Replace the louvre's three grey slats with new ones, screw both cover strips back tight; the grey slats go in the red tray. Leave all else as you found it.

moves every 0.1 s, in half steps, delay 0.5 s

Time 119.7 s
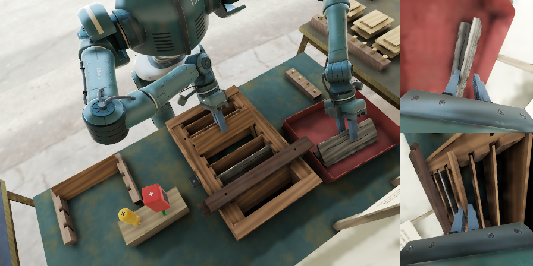C560 R505664349532578446460562567007e438604324 L606676344529575440533433433039e591608448

R506526480
R506520485
R501512491
hold
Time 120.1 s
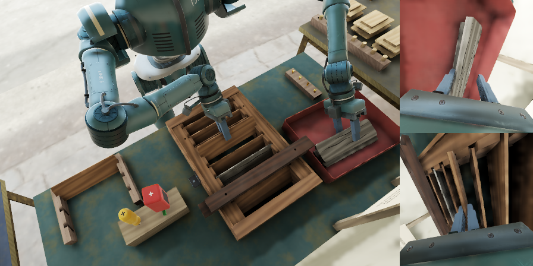C560 R508671344532578447460562567007e438609323 L606676344529575440533433433050e591608448

R497500498
hold
hold
R498502496
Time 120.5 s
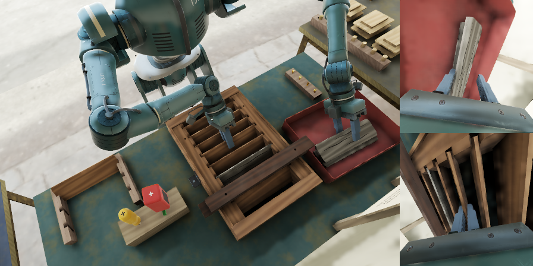C560 R510676340532578447460562567007e438611323 L606676344529575440533433433050e591608448

hold
R498502496
R498502496
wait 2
R499502497499502502512
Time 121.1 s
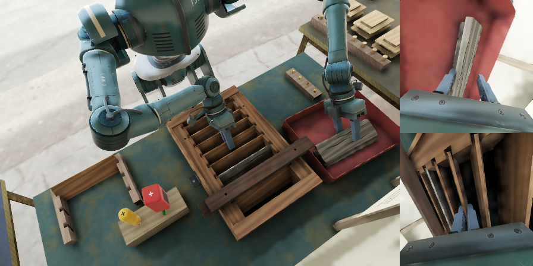C560 R511676340532578447460562567007e437611323 L606676344529575440533433433050e591608448

R498500499
R500500500
hold
hold
hold
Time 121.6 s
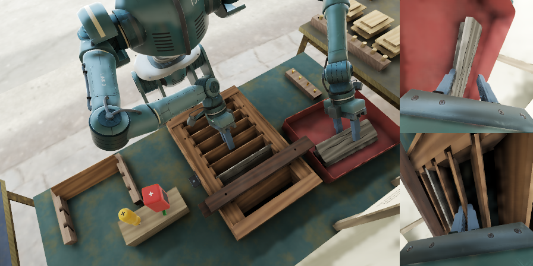C560 R511676340532578447460562567007e437611323 L606676344529575440533433433050e591608448

hold
hold
R492482512 L494500513
R483462525 L488496525500500500473
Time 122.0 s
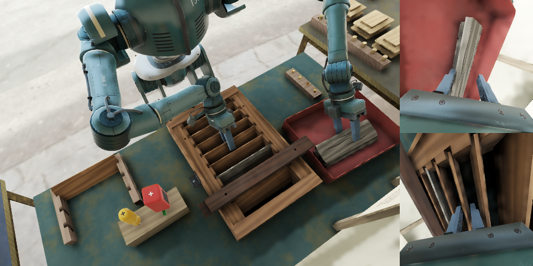C560 R510676340531578446460562567019e438611323 L606676344529575440533433433050e591608448

R479450534 L485480533
R478448533500500500505 L486460532
R474450521 L488440528
R464458503 L487424523501500498487
R446478469 L476420515
R430496439 L458428505502498501500
